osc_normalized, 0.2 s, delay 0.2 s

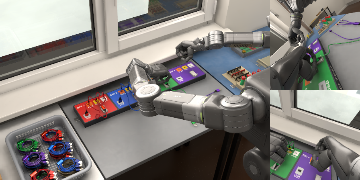R 638 -37 107, 13 40 -91, 99 0 14, 5, tips 18 32 107, 18 62 108, 7 43 75, -10 40 66, -22 39 60. L 594 90 39, 8 -31 -95, 0 95 -31, 0, tips 17 -41 103, 22 -51 105, 7 -44 65, -10 -42 59, -22 -41 53. Base. Camera -456 890 1160, 64 -39 -67, -52 -86 0

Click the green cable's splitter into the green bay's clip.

[0.000, 0.000, 0.000, 0.000, 0.000, 0.000, 0.89, 0.000, 0.000, 0.000, 0.000, 0.000, 0.000, 0.000, 0.000, 0.000, 0.000, 0.000, 0.000, 0.000, 0.000, 0.000, -0.011, -0.015, -0.001, 0.049, 0.036, -0.008, 1.00, -0.013, 0.046, 0.045, -0.013, -0.039, 0.040, 0.000, 0.003, -0.007, 0.000, 0.000, 0.000, 0.000, 0.000, 0.000, 0.000, 0.000, 0.000]
